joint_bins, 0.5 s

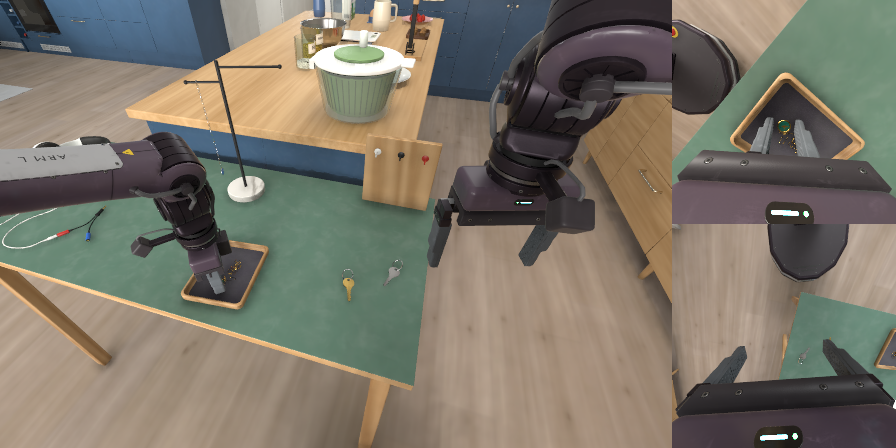R joints 146 43 -119 118 -84 40 156, 400 -190 237, 0 0 -100, 0 100 0, 110. L joints 110 37 -126 90 -67 16 74, 532 233 17, 0 0 -100, 92 39 -1, 30. Torso joints 608. Base. Camera 138 -1 543, 73 -1 -69, -2 -100 0

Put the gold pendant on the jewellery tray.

128 128 128 128 128 128 128 255 141 131 134 132 114 136 127 70 128 128 128 128
